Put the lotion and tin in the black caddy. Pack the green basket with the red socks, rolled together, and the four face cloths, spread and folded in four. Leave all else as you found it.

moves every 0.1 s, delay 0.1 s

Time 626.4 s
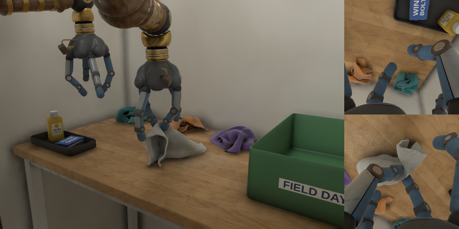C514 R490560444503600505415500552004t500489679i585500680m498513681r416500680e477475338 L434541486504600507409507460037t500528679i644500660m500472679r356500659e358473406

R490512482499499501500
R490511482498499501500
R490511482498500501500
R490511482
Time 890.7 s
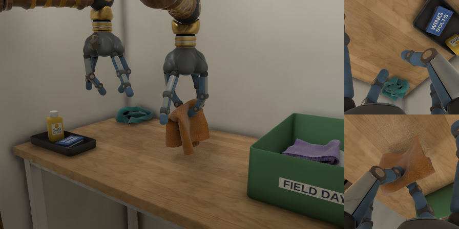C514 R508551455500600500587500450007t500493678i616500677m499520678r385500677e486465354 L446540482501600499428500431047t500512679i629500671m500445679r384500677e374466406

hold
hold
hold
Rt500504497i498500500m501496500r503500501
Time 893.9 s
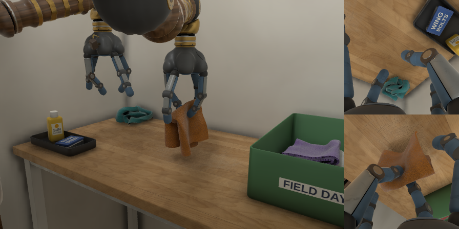C514 R508551455500600500587500450008t500491678i584500681m500518682r406500679e486487353 L446540482501600500428501431047t500512679i629500671m500445679r384500677e375488407

Rm500491496r502500500
Ri497500499r502500500
Rr502500500
Ri497500499
Ri497500499
Ri497500499
R503498499500501500500i497500499
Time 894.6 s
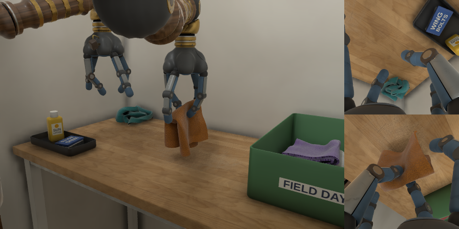C514 R508551455500600500587500450008t500490678i578500680m500518682r409500679e486488353 L446540482501600499428500431047t500512679i629500671m500445679r384500677e376489407

R506496498i497500499
R511494497i497500499
R515492496500501500500
R518490496
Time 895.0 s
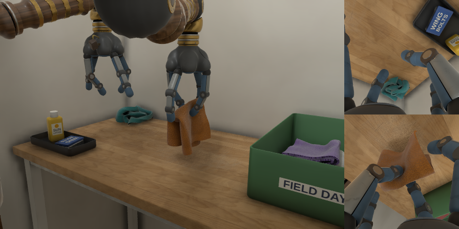C514 R510550455500600500586500449008t500490678i574500679m500518682r409500679e487488353 L446540482501600499428500431047t500512679i629500671m500445679r384500677e376489407

R521490495500501500500
R522490495500502499500 L500499499
R521489495500502499500
R521488495
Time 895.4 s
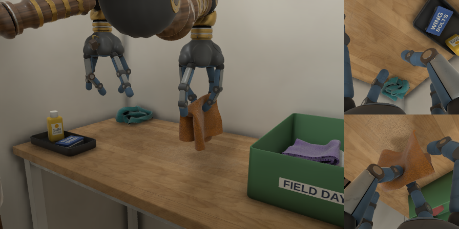C514 R520546453500600500585500448008t500490678i573500679m500518682r409500679e488488354 L446540482501600499428500431047t500512679i629500671m500445679r384500677e376489407

R522489496500501500500
R522490497499502500500
R522492498
R522495499500501500500
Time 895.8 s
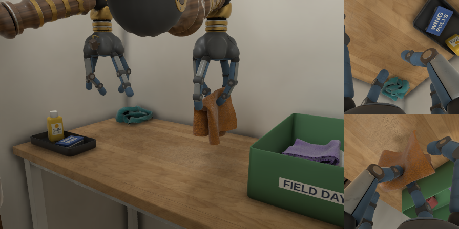C514 R530541452500600500584500446008t500490678i573500679m500518682r409500679e491487356 L446540482501600500428500431047t500512679i629500671m500445679r384500677e376489407

R522497501
R523498503500501499500
R523499504
R523499505
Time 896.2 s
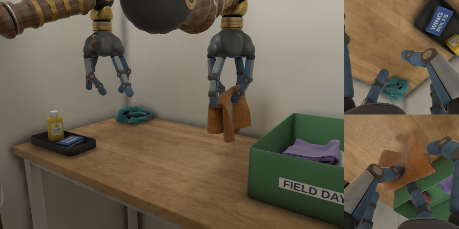C514 R540540452500600500583500444008t500490678i573500679m500518682r409500679e494486360 L446540482501600500428500431047t500512679i629500671m500445679r384500677e376489407

R523499504
R524499504
R523500504501501500500
R523499504
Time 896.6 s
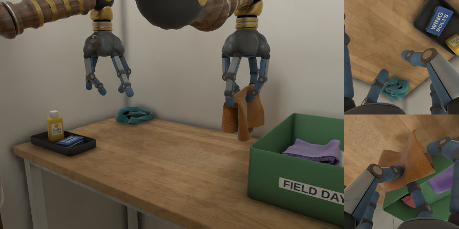C514 R551540455500600499583500444008t500490678i573500679m500518682r409500679e499484366 L446540482501600500428500431047t500512679i629500671m500445679r384500677e376489407

R523499503500501499500
R523499501
R522500497
R521500493
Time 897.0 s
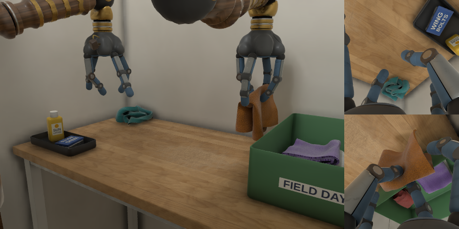C514 R562540456500600500582500443008t500490678i573500679m500518682r409500679e504482370 L446540482501600500428500431047t500512679i629500671m500445679r384500677e375489407

R520500489
R520501487
R520501486
R519502486
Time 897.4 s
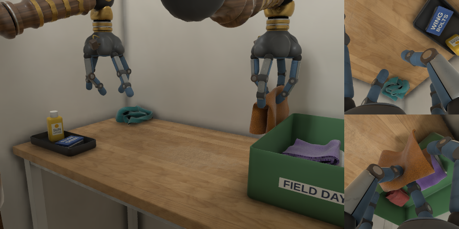C514 R572541453500600500582500443008t500490678i573500679m500518682r409500679e507481371 L446540482501600500428500431047t500512679i629500671m500445679r384500677e375489407

R519503487501500500500
R519505487501500501500
R518507487502501502500
R517510487502501503500
